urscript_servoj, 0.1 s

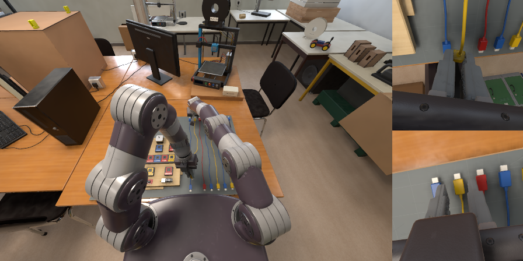R joints -18 67 20 29 -13 40 26, 695 -15 60, 44 -1 -90, 0 -100 1, 28. L joints -27 24 13 127 -145 -29 -17, 266 15 100, -26 -18 -95, -15 -96 23, 14. Torso joints 621. Base. Camera 18 -2 760, 62 -2 -79, -3 -100 0
servoj([-0.3153, 1.1618, 0.3543, 0.5145, -0.2224, 0.6906, 0.4575]) # right
rq_move(179) # right
servoj([-0.4709, 0.4244, 0.2263, 2.2206, -2.5257, -0.5073, -0.2910]) # left
rq_move(218) # left
set_torso([0.621])
set_base([0.000, 0.000, 0.0000])

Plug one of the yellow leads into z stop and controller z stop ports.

servoj([-0.3152, 1.1457, 0.3827, 0.5267, -0.2315, 0.6488, 0.4714]) # right
servoj([-0.4669, 0.3923, 0.2397, 2.2443, -2.4944, -0.4725, -0.3328]) # left
rq_move(255) # left
set_base([0.000, 0.000, 0.0002])
